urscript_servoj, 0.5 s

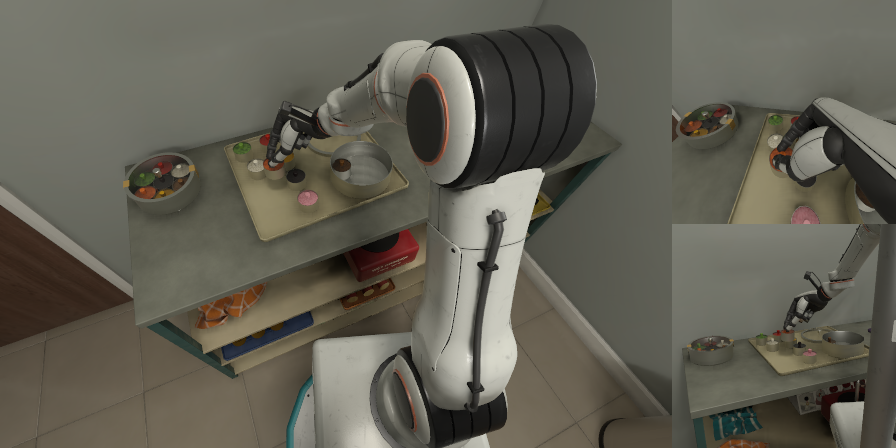R joints -10 18 113 -96 -34 137, 633 269 137, -12 55 -82, 98 20 -1, 0, tips 22 53 176, 23 80 178, 10 64 89, -14 60 79, -31 59 73. Torso joints 461. Camera 13 152 716, 57 -4 -82, -8 -100 0
servoj([-0.1680, 0.3082, 1.9641, -1.6835, -0.5985, 2.3893])
rq_move(255)
set_thumb([0.022, 0.053, 0.176])
set_index([0.023, 0.080, 0.178])
set_middle([0.010, 0.064, 0.089])
set_ring([-0.014, 0.060, 0.079])
set_little([-0.031, 0.059, 0.073])
set_torso([0.461])

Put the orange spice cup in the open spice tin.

servoj([0.0481, 0.3361, 1.9079, -1.7323, -0.7317, 2.4229])
set_thumb([0.024, 0.065, 0.173])
set_index([0.025, 0.069, 0.174])
set_middle([0.010, 0.063, 0.089])
set_little([-0.030, 0.059, 0.073])
